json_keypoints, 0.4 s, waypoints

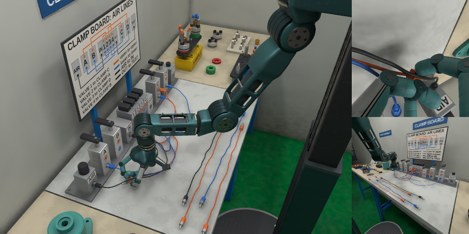R 479 291 36, 26 52 -82, 39 72 58, 24, tips 0 29 106, 14 8 135, -14 8 135. Base. Camera 29 923 973, 31 -71 -64, -92 -40 0
{"arm": {"points": [448.4, 229.1, 134.0, 470.6, 275.4, 23.3, 487.7, 307.1, 48.8], "thumb": [0.0, 29.4, 105.9], "index": [13.8, 8.0, 135.1], "middle": [-13.6, 7.9, 135.3]}, "base": [0.0, 0.0, 0.000]}

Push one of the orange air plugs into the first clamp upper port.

{"arm": {"points": [456.9, 226.1, 174.3, 497.0, 263.8, 66.7, 518.1, 276.3, 83.0], "thumb": [0.0, 29.2, 105.1], "index": [3.2, 2.2, 127.3], "middle": [-4.5, 2.7, 129.4]}}
